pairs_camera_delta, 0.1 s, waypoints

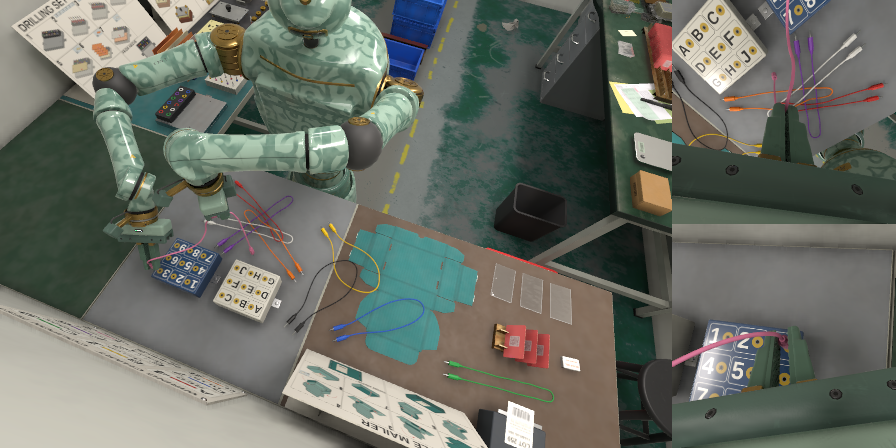R -473 104 793, -6 92 40, -100 -5 -5, 10. L -258 -25 708, -6 45 89, -33 -85 41, 1. Base. Camera 875, 6 -45 -89

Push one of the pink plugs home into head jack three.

R: position x=+0 y=+5 z=+11 rotation rx=+0.2 ry=-0.1 rz=+0.1 grip=-10 | L: position x=-1 y=+0 z=+0 rotation rx=+0.0 ry=+0.4 rz=-0.2 grip=-1 | base forward=+0 left=+0 turn_left=+0.0
